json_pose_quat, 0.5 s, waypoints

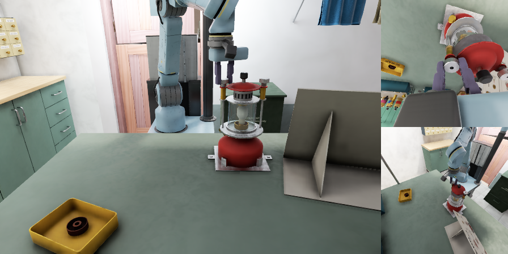R 485 217 257, 1 0 -100, -42 91 0, 25. Base. Camera 1184 180 405, -92 -7 -39, -6 100 -3
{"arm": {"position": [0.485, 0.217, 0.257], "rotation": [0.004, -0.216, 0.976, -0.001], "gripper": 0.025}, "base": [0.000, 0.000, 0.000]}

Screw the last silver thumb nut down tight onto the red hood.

{"arm": {"position": [0.492, 0.218, 0.257], "rotation": [0.004, -0.436, 0.900, -0.001], "gripper": 0.040}}
